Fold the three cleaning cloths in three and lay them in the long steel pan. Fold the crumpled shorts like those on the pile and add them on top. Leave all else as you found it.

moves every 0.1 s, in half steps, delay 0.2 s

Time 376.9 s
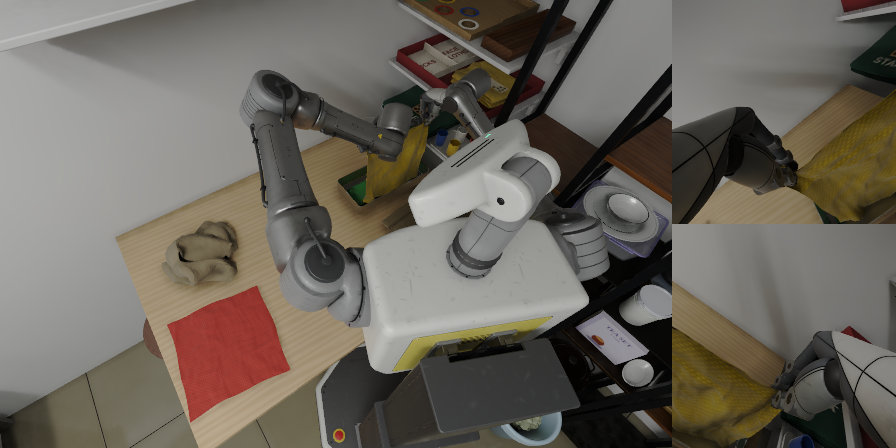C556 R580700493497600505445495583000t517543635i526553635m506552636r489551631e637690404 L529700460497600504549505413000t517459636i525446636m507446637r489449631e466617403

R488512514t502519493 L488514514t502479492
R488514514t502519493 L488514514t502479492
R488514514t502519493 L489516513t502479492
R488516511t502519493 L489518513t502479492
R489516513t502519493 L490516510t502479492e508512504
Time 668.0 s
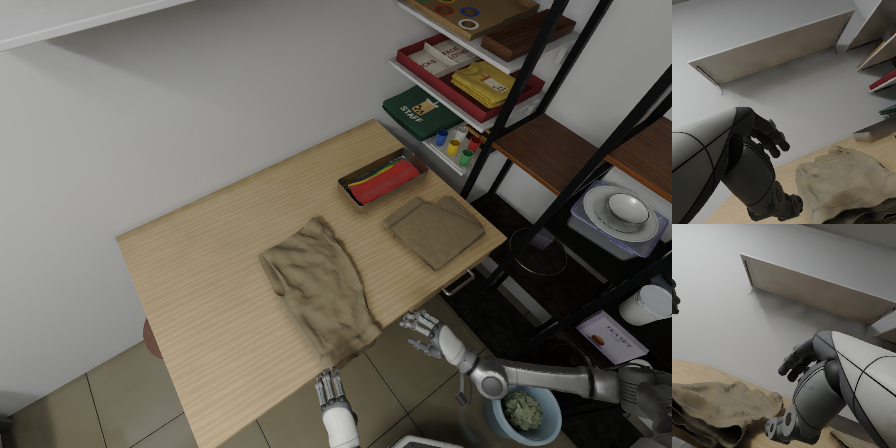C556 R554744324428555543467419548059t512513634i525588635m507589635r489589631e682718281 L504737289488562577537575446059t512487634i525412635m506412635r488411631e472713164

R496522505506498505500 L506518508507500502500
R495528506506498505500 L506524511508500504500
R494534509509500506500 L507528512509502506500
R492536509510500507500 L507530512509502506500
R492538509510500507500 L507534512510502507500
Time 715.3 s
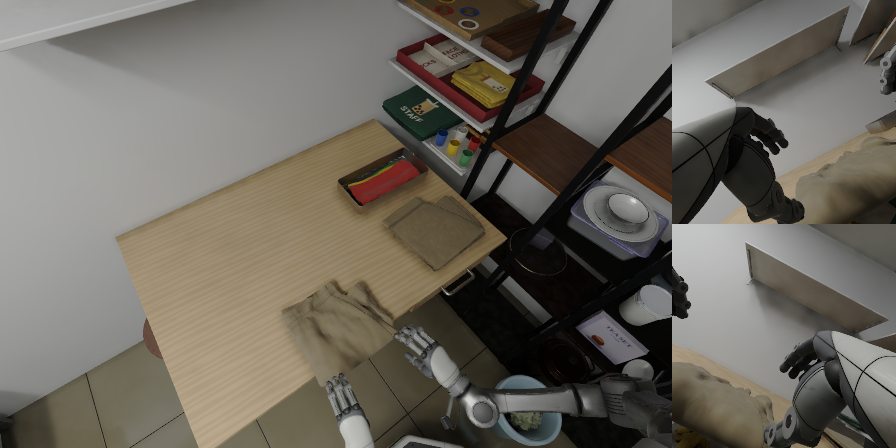C556 R551749315440555558469417546071t512507634i525594635m507594635r489595631e674724277 L509750287469555578532583454072t511493634i525405635m507405636r488405632e498727158

R498530501507502502500 L497532502505498506500
R495532504507500502500 L495534504506498505500
R492534506508500504500 L495534506505500504500
R493532508506500505500 L493532508507502502500
R493530510505498504500 L493528510507502502500
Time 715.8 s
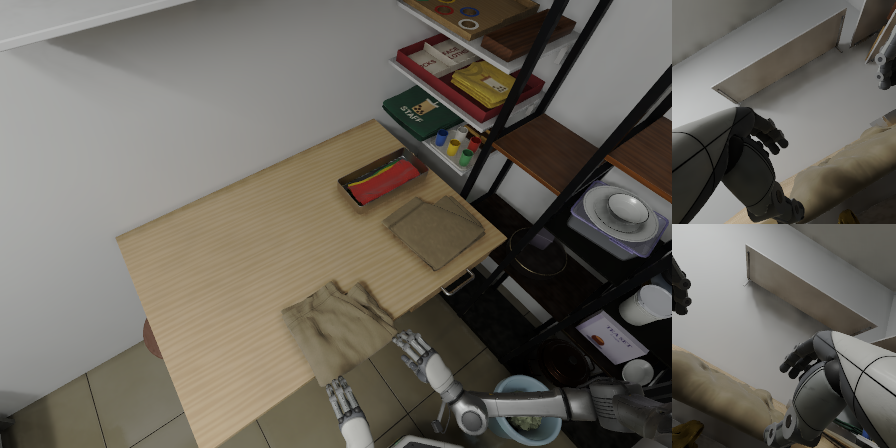C556 R550757316441550564472413542071t512507634i525594635m507594635r489595631e669726276 L508758287464549579528587459072t511493634i525405635m507405636r488405632e499728162

R491526512505498504500 L491526512505500504500
R491520512505498504500 L489520513505500504500
R489514513 L489516513504500502500
R487510517502500503500 L489510516504500502500
R484508519 L486508518
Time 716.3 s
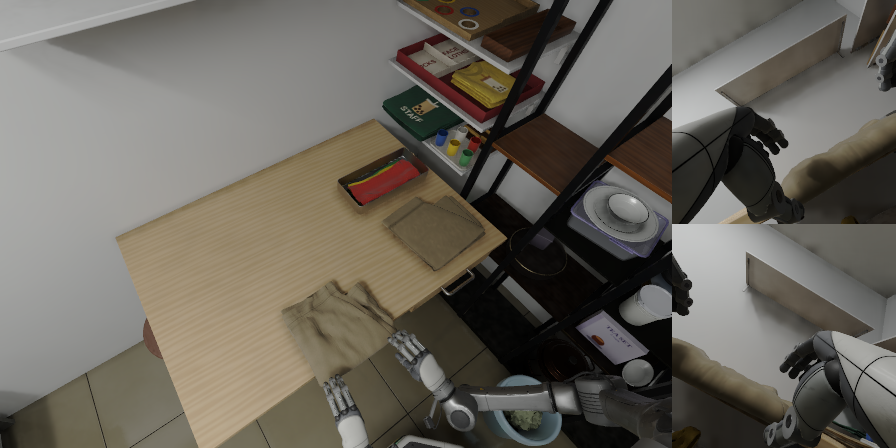C556 R548765319438543566476410536071t512507634i525594635m507594635r489595631e662728280 L506765290463543582525590464072t511493634i525405635m507405636r488405632e498729169

R484506522503500500500 L481508521501500502500
R482506523503500500500 L481506524501500502500
R481504524 L481504524501500502500
R481502524 L482502523
R482502523 L482500523
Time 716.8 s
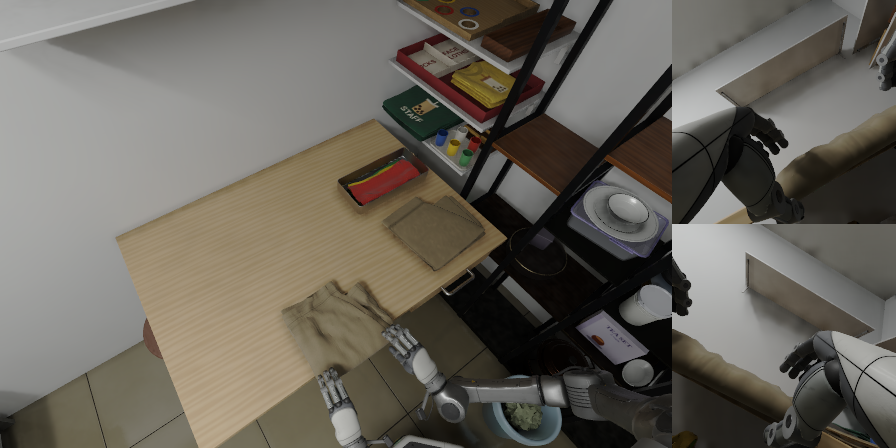C556 R543767324437541567477409534071t512507634i525594635m507594635r489595631e656728283 L501768296462541583523591466072t511493634i525405635m507405636r488405632e497729176

R482500523 L482502523
R482502523 L481500524
R484502522 L483502520500500500500
R486510518 L486508518
R489518516 L487518517
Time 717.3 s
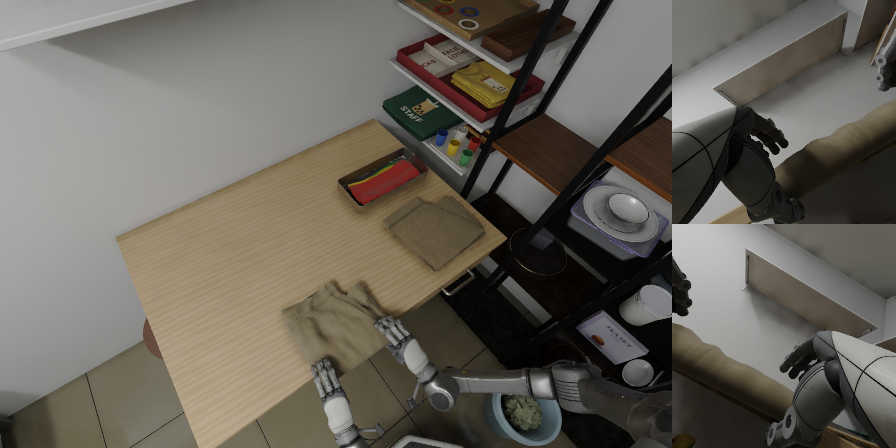C556 R538768331437540567477409534071t512507634i525594635m507594635r489595631e650728286 L496768303462540583523591466072t511493634i525405635m507405636r488405632e495729182

R493522510 L493522510
R496522505 L496522505
R500518500 L500518500
R499512498 L502514499
R499506498
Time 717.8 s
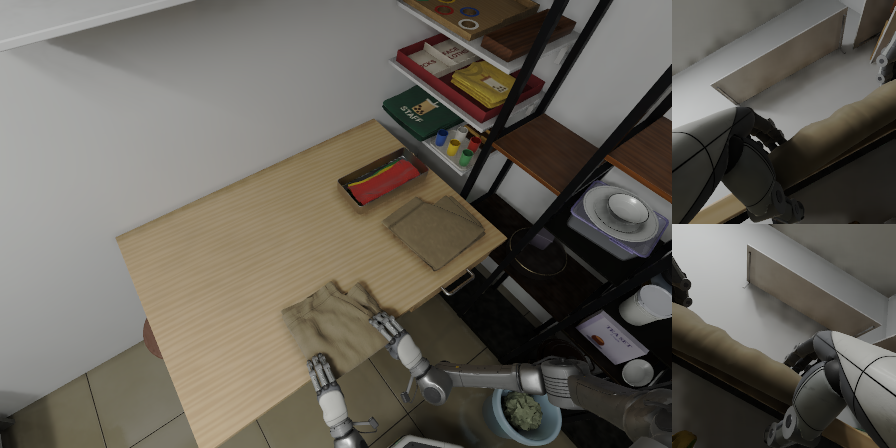C556 R536773335437540567477409534071t512507634i525594635m507594635r489595631e644729288 L493773306462540583523591466072t511493634i525405635m507405636r488405632e495729188

R500502500
hold
hold
R502500499 L500502497i500501501
R502502499
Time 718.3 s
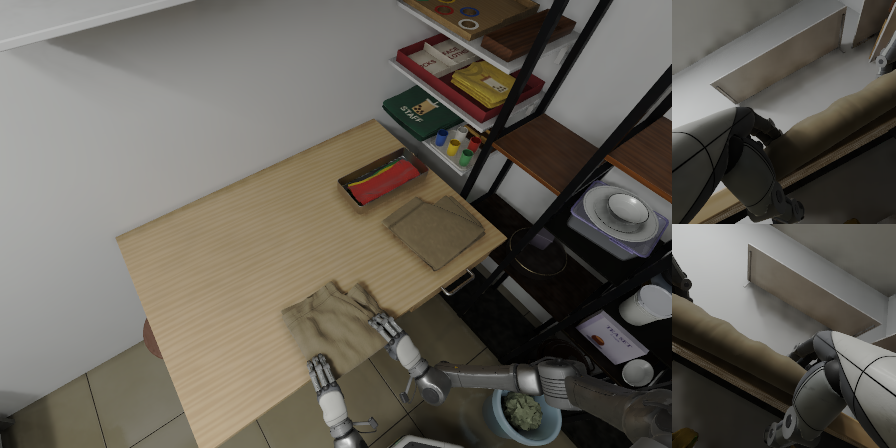C556 R535775335437540567477409534071t512507634i525594635m507594635r489596631e643729288 L494775306462540583523591466072t511493634i525405635m507405636r488405632e496729189

R500502497 L502502499
R500502497 L502502499i499502500
R504500495 L504500495
R507498492 L504498492
R507498490 L506498491
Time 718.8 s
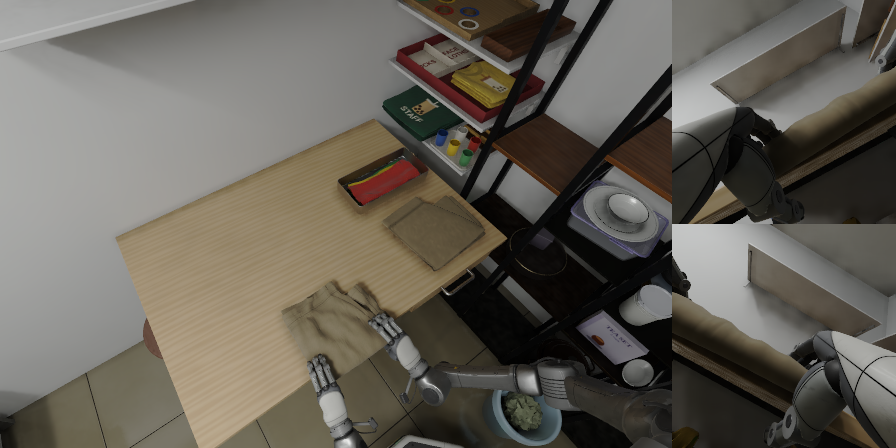C556 R535776334438540567477409534071t512507634i525595635m507594635r489596631e642729288 L494776306462540583523591466072t511493634i525405636m507405636r488405632e496729189

R507500490 L507500490
R506500491 L507500490
R506498491 L506498491i501501499
R506498491 L506498491
R506498491 L506498491
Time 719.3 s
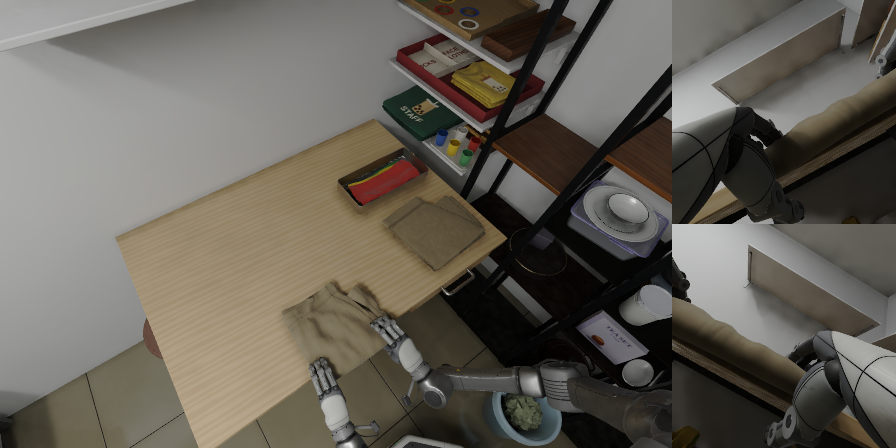C556 R537776332438540567477409534071t512507634i525595635m507595635r489595631e644729287 L495776304462540583523591466072t511493634i524405636m507405636r488405632e497730187

R506498491 L507498492m499501500
R504498492 L505498494m499501499
R504498495 L504500495
R504498495 L504500495
Ri501499500 L502498496
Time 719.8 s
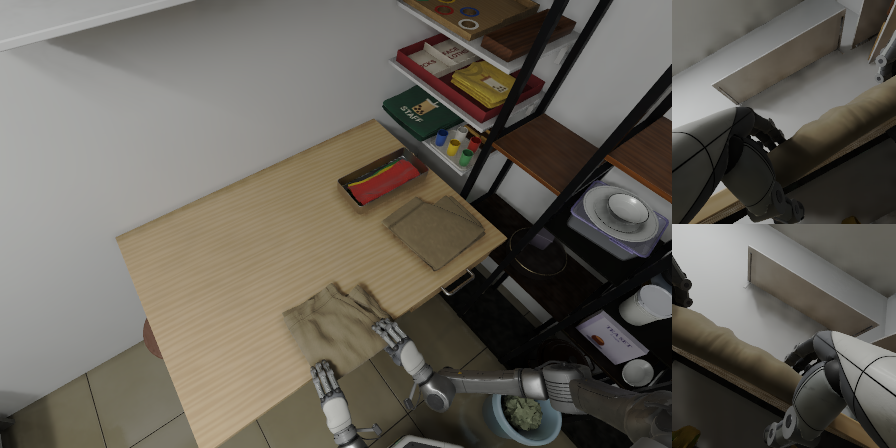C556 R538775331438541567477409534071t512507634i525595635m507595635r489595631e646729286 L496776302462540583523591466071t511493634i525406635m506405635r488405632e497730186

Li500501501m501500501
hold
Ri500499501
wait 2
Ri499499500
hold
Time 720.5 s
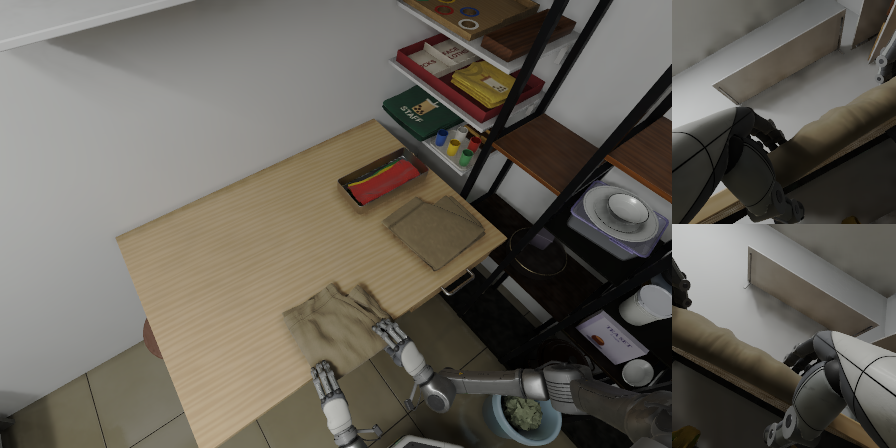C556 R538775330438540567477409534071t512507634i525594636m507595635r489595631e646730286 L496776302462540583523591466072t511493634i525406636m507405636r488405632e497730185

Li499500500
hold
Ri500500499
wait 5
Li501500500
Li501500499
hold
hold
R502496499t500502500i500497500m500498500r500498500 L502496499t500499500i500503500m499502500r500501500
R502494499t501505500i500494500m500495500r500495500 L502494499t501496500i500507501m499505500r500504500
R502492499i500494500r500495500 L500492497
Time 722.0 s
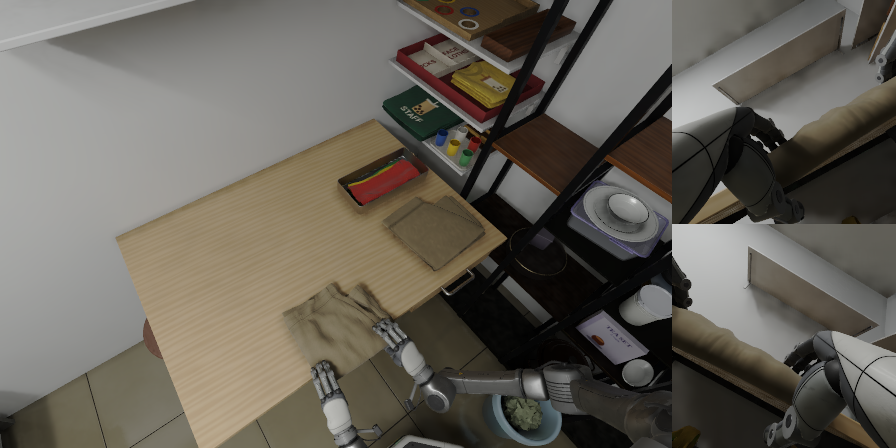C556 R538775330438540567477409534071t512507634i525595635m507595635r489595631e646730286 L496776302462540583523591466072t511493634i525405635m507405636r488405632e497730185

R500492497t501505500i500494500m500495500r500495500 L500492497t501496500i500506501m500505500r500505500
R500492497t501505500i500495500m500495500r500495500 L502492499t501496500i500505500m500505500r500505500
R502492499i500495500m500495500r500495500 L502492499t501496500i500505500m500506500r500505500
R502492499t501504500i500495500m500495500r500495500 L502492499t501496500i500505499m500506499r500505500
R502492499t501504500i500495500m500495500r500495500 L500492497t501496500i500506500m500506500r500505500
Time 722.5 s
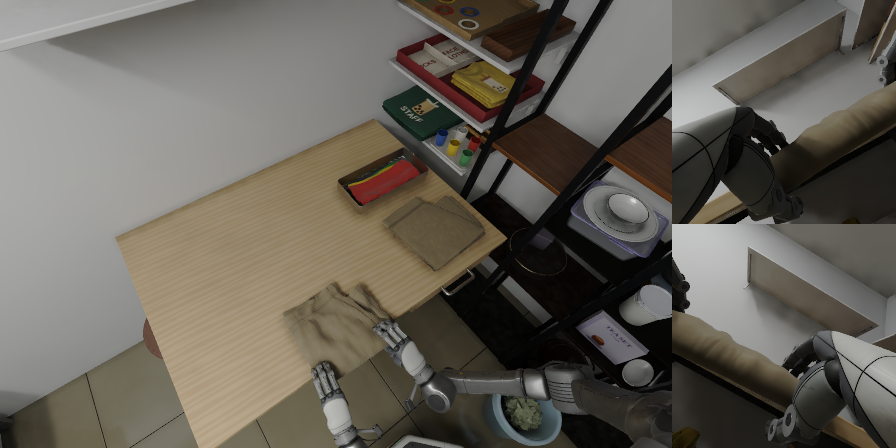C556 R538774330438540567477409534058t513514634i525588635m506589635r489588631e647729286 L496774302462540583523591466060t512488634i525412636m506411636r488411632e497730185

R502492499t501504500i500495500m500495500r500495500 L502492499t501496500i500505500m500506500r500505500
R502492499t501504500i500496500m500495500r500495500 L502492499t501496500i500505500m500505500r500505500
R502494499i500496500m500495500r500495500 L502492499t501496500i500506500m500506500r500506500
R502494499t501503500i500496500m500495500r500495500 L500492497t501496500i500506500m500506500r500506500
R500492497t501503500i500496500m500495500r500495500 L502492499t501496500i500506500m500506500r500506500
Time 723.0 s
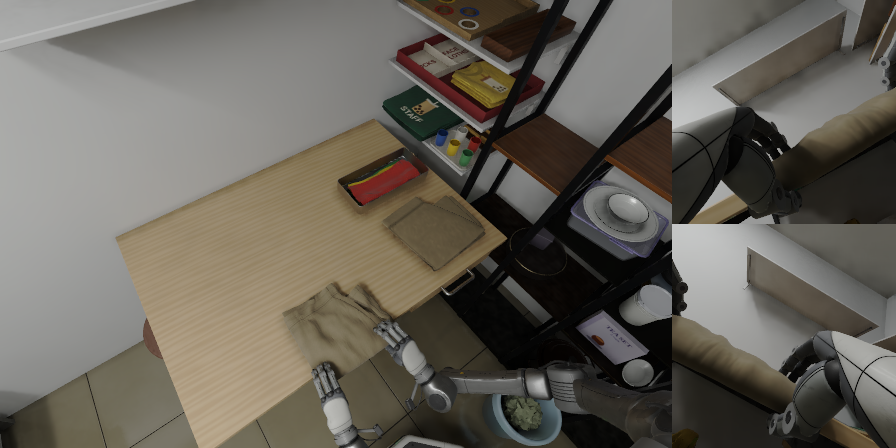C556 R538772330438540567477409534045t514520634i525581635m506581635r489581631e648729286 L497773302462540583523591466047t513482634i525419636m506419636r488419632e496729184

R500492497t501504500i500496500m500495500r500495500 L502492499t501496500i500506499m500506499r500506500
R500492497i500496500m500495500r500495500 L502492499t501496500i500507499m500507499r500506500
R502492499t501503500i500496500m500494499r500495500 L500492497t501495500m500506499r500506500
R502492499t501503500i500496500m500494499r500495500 L500492497t501495500i499504500m500505500r500506500
R502492499t501504500i500496500m500495500r500495500 L502492499t501495500i499504500m500505500r500506500
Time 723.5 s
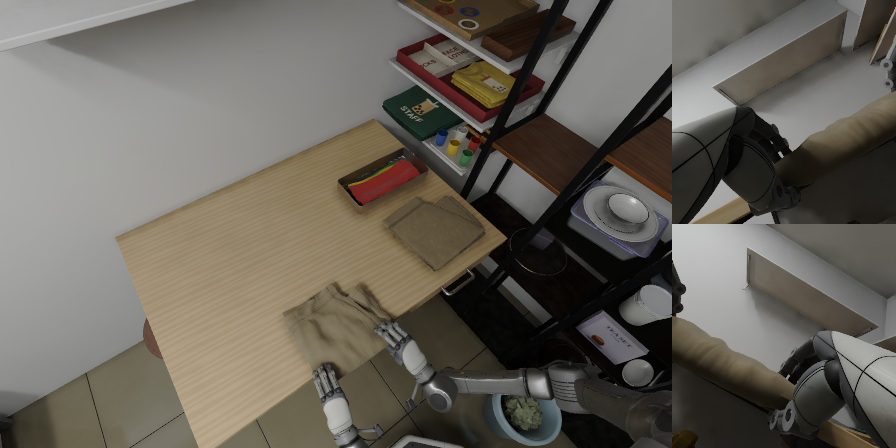C556 R538771330438541567477409534034t514524634i525575635m506574636r489573631e649729286 L497771302462540583523591466034t514477634i525428635m506428636r488428632e496729183

R500490497i500496500m500495500r500495500 L502492499t501495500i500504500m500505500r500506500
R500490497t501504500i500495500m500495500r500495500 L502492499t501495500i500505500m500506499r500506500
R500492497t501504500i500495500m500495500r500494500 L500492497t501494500i500505500m500506499r500506500
R502494499t501504500i500495500m500495500r500494500 L500492497t501494500i500505500m500506500r500506499
Rt501504500i500495500m500495500r500494500 Lt501494500i500506500m500505500r500506499
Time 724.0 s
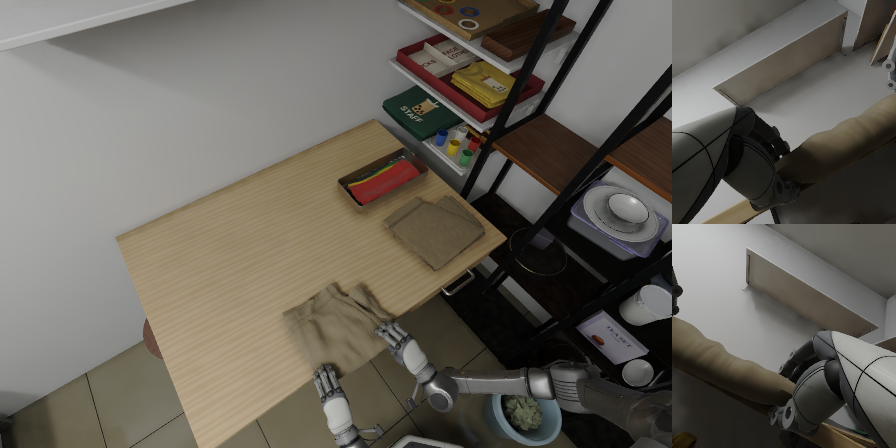C556 R538769330438541567477409534023t515528634i525569635m506567635r489565632e650729286 L497769302462540583523591466022t515471634i525434635m506434636r488438632e495729182

R500496500t501504500i500495500m500494499r500494500 Lt501493500i500506500m500506500r500506500
Rt501504500i500495500m500494499r500494500 Lt501497499i500507499m500507499r500505500
Rt501504501i500494500m500494500r500494499 Li499508499m500508499r500504500
Rt501505501i500494500m500494500r500495499 L500500500i499508499m500508498
Rt501506500i500493499m500493499 Li499508498m500504498
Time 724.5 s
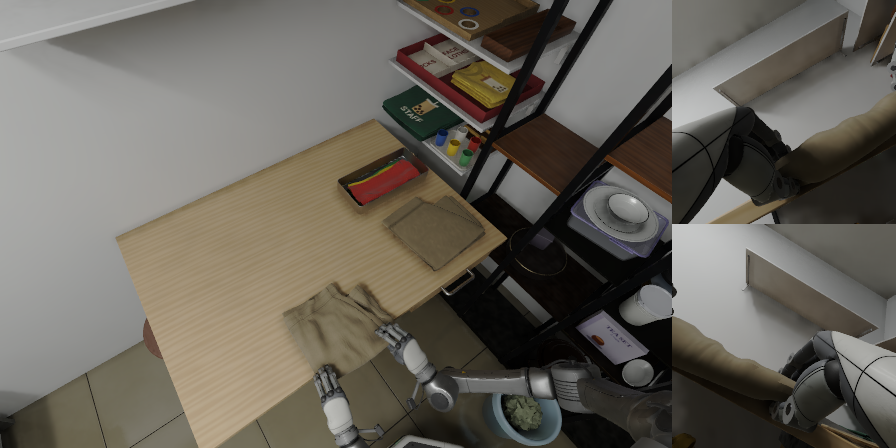C556 R538768330438540567477409534011t516533634i525562636m507560636r489557632e650728286 L497768302462540583523591466014t515470636i526439636m506440637r488446632e495729181

Rt501505499i500492498m500492498 Lt501489498m500506497
Rt501511497i499494498m500494497 Lt503477494i497512495m499509496
Rt503523492i497488495m499491495 Lt504466488i495517492m499512494
R502502499500500500500t504534487i495483493m498488494 Lt504466487i495520491m499513494
Rt504536485i495481491m498487493 Lt503469487m499513493
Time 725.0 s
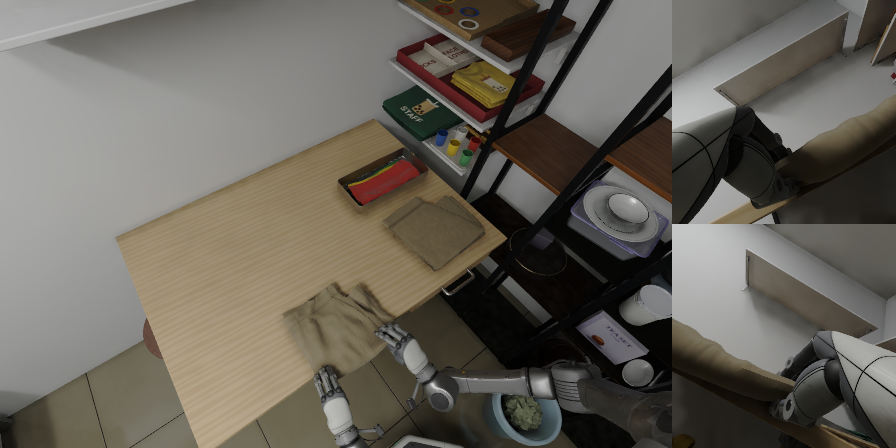C556 R539768330437540567477409534007t516534635i526557636m507557637r489554632e650728286 L497768302462540583523591466009t515468635i526443636m507443637r488447632e495729181

Rt504534485m499486493 Lt503470487i499522490
Rt504534486i496480491 Lt503470487m498514493
Rt504533486 Lt503470487
Rt504533486i499479491 Lt503470488
Rt504533485r500493497 Lt503470487i497523490
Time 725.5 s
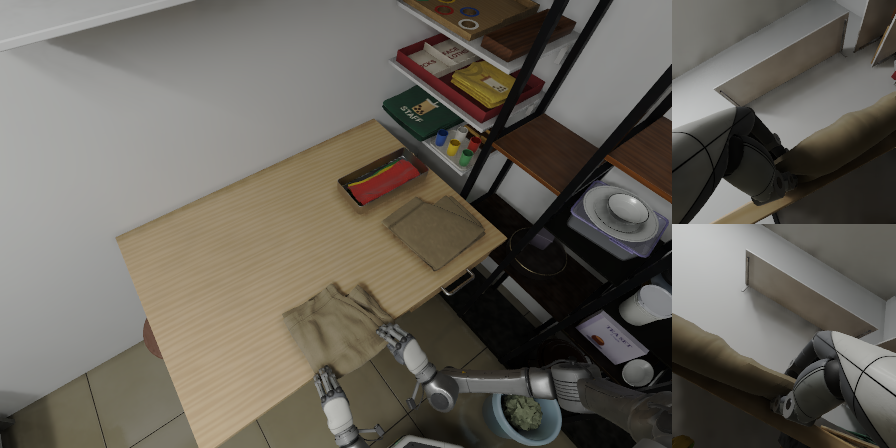C556 R538768330437540567478408533004t516538635i521558636m507558637r489554632e650728286 L497768302462540584522592467004t517462633i523442637m506443637r488447632e495729181

Rt504534485m498485492 Lt503470487
Rt504534485 Lt503471487
Rt504534485 Lt503470487
Rt504534485 Lt503470487
Rt504534485 L500502500t503470487
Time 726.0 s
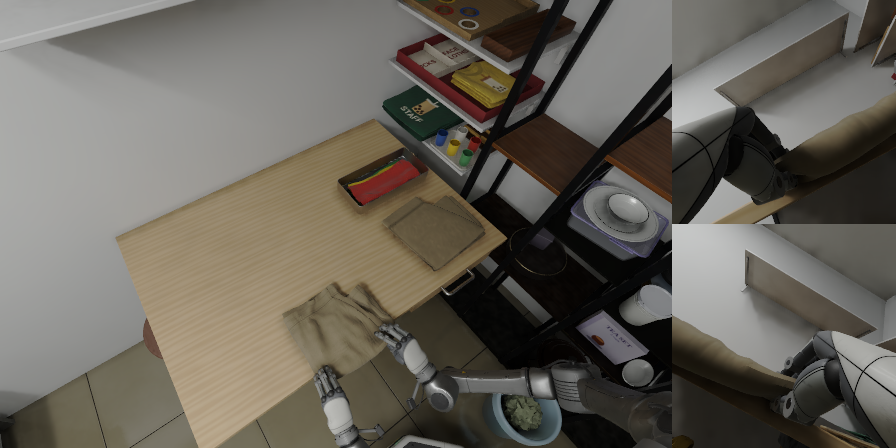C556 R539767330437540567478408533004t516538635i529556636m505559638r489553632e650728286 L497768302462540584522592467004t517462634i524442637m504443637r488447632e495729181

R500496497496500498500t504534485 L500494500t503470487m501515493
R500486497495500496500t504534485 L502486499495500496500t503470487
R502474496494498495500t504534485i492482492 L502472499492500496500t503470487
R503462498491498494500t504534485 L500460497491498494500t503470487
R500454500488500494500t504534485 L499454498490498493500t503469487
